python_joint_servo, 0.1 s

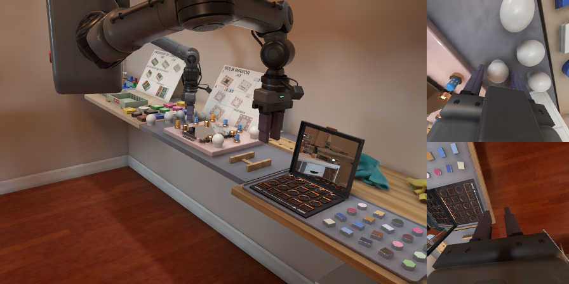R joints 128 62 -126 113 -82 15 28, 430 -370 242, 0 0 -100, -95 -32 0, 30. L joints 94 66 -122 80 -63 6 -94, 462 530 41, 0 0 -100, 33 94 0, 59. Torso joints 497. Base. Camera -4 -1192 543, 31 89 -33, 95 -31 5
right.servo_j([2.240, 1.078, -2.208, 1.978, -1.426, 0.260, 0.496])
right.gripper.move(0.030)
left.servo_j([1.636, 1.144, -2.121, 1.389, -1.092, 0.112, -1.640])
left.gripper.move(0.059)
torso.move(0.497)
base.move(0.000, 0.000, 0.000)

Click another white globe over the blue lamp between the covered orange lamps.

left.servo_j([1.606, 1.131, -2.122, 1.371, -1.063, 0.113, -1.640])
